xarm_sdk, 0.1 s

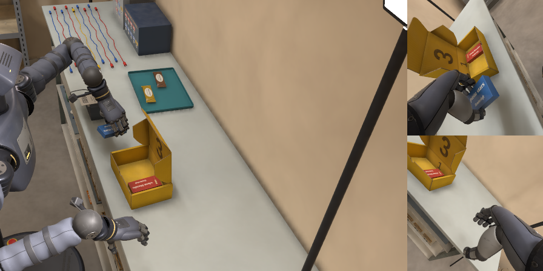R 456 -402 163, 7 5 -100, 84 54 9, 64, tips 15 7 124, 21 86 125, 4 86 125, -12 87 122, -27 85 110. L 406 171 122, 12 24 -96, -57 81 13, 49, tips 14 -14 124, 21 -78 125, 4 -78 125, -12 -74 122, -27 -87 110. Base. Camera 460 -1221 1260, 17 75 -64, 99 -13 10
right.set_servo_cartesian([455.6, -402.1, 163.2, 175.1, -0.1, 122.5])
right.set_gripper_position(566)
right.move_thumb(14.7, 7.1, 123.9)
right.move_index(21.0, 86.4, 124.9)
right.move_middle(3.9, 85.8, 124.9)
right.move_ring(-12.4, 86.9, 122.1)
right.move_little(-26.7, 84.6, 110.5)
left.set_servo_cartesian([405.6, 170.6, 121.7, 172.3, 13.2, -146.6])
left.set_gripper_position(436)
left.move_thumb(14.4, -13.8, 124.2)
left.move_index(21.2, -77.8, 125.1)
left.move_middle(3.8, -78.4, 125.4)
left.move_ring(-12.2, -74.2, 121.8)
left.move_little(-27.1, -86.8, 109.9)
base.move(0.0, 0.0, 0.0)

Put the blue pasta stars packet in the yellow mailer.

right.set_servo_cartesian([455.7, -402.3, 163.1, 175.1, -0.2, 122.5])
right.set_gripper_position(565)
right.move_index(21.0, 86.6, 124.9)
right.move_middle(3.9, 85.9, 124.9)
right.move_ring(-12.3, 87.1, 122.1)
right.move_little(-27.1, 86.5, 109.4)
left.set_servo_cartesian([410.9, 119.1, 119.5, 173.8, 13.7, -153.3])
left.set_gripper_position(303)
left.move_thumb(15.2, -25.5, 122.6)
left.move_index(20.8, -71.5, 124.5)
left.move_middle(3.9, -73.6, 124.5)
left.move_ring(-12.7, -73.6, 121.7)
left.move_little(-27.4, -90.3, 109.0)
